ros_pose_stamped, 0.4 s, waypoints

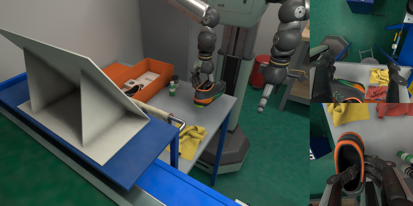R 482 35 151, 1 0 -100, -5 -100 0, 4, tips 0 -9 141, 23 12 145, 0 12 145, -23 13 145. L 521 314 215, 0 -1 -100, 100 1 0, 126, tips 0 76 145, 23 -74 147, 0 -74 147, -23 -74 147. Base. Camera 1274 372 711, -62 -49 -61, -59 80 -5
right_pose: {position: {x: 0.4819, y: 0.0345, z: 0.1509}, orientation: {x: -1.000, y: 0.024, z: -0.004, w: 0.001}}
right_gripper: {position: 0.0041}
right_thumb: {thumb_x: 0.0000, thumb_y: -0.0094, thumb_z: 0.1414}
right_index: {index_x: 0.0230, index_y: 0.0115, index_z: 0.1449}
right_middle: {middle_x: 0.0000, middle_y: 0.0124, middle_z: 0.1452}
right_ring: {ring_x: -0.0230, ring_y: 0.0128, ring_z: 0.1452}
left_pose: {position: {x: 0.5212, y: 0.3141, z: 0.2145}, orientation: {x: 0.705, y: 0.710, z: -0.005, w: 0.004}}
left_gripper: {position: 0.1261}
left_thumb: {thumb_x: 0.0000, thumb_y: 0.0757, thumb_z: 0.1449}
left_index: {index_x: 0.0230, index_y: -0.0741, index_z: 0.1465}
left_middle: {middle_x: 0.0000, middle_y: -0.0741, middle_z: 0.1465}
left_ring: {ring_x: -0.0230, ring_y: -0.0741, ring_z: 0.1465}
base: {forward: 0.0000, left: 0.0000, turn_left: 0.000}

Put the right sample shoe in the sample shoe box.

right_pose: {position: {x: 0.4916, y: 0.0109, z: 0.2188}, orientation: {x: -0.995, y: 0.098, z: 0.001, w: 0.005}}
right_gripper: {position: 0.0000}
right_thumb: {thumb_x: 0.0000, thumb_y: 0.0128, thumb_z: 0.1286}
right_index: {index_x: 0.0230, index_y: -0.0018, index_z: 0.1393}
right_middle: {middle_x: 0.0000, middle_y: -0.0036, middle_z: 0.1382}
right_ring: {ring_x: -0.0230, ring_y: -0.0032, ring_z: 0.1382}
left_pose: {position: {x: 0.5210, y: 0.3139, z: 0.2147}, orientation: {x: 0.705, y: 0.710, z: -0.005, w: 0.003}}
base: {forward: -0.0001, left: 0.0000, turn_left: 0.000}
